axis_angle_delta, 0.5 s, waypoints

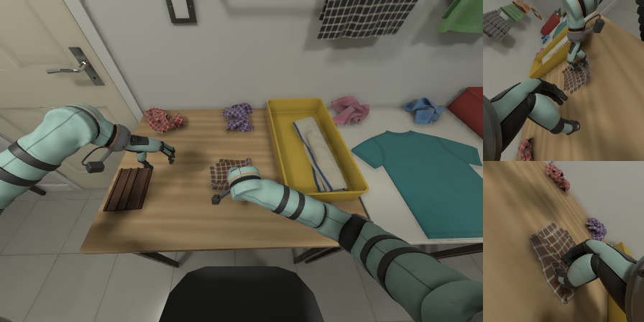R 434 24 12, 0 0 -100, 98 21 0, 8, tips 14 34 100, 17 52 103, 3 59 104. L 442 238 132, 0 0 -100, -43 90 0, 44, tips 12 -11 105, 18 -67 105, 3 -68 106. Base. Head 0 46. Camera 142 2 551, 59 0 -80, 0 -100 0

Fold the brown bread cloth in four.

right position: 0.0 0.0 -0.1; rotation: 0.28 -0.92 0.29 0.2; gripper: 1.8; thumb: -0.1 -1.1 0.5; index: 0.0 0.4 0.3; middle: 0.0 -0.2 0.2
left position: -0.1 0.1 0.0; rotation: 0.34 -0.11 -0.93 0.6; gripper: 4.4; thumb: 0.0 -0.1 0.0; index: 0.0 0.0 0.0; middle: 0.0 0.0 0.0
base: 0.0 0.0 0.0
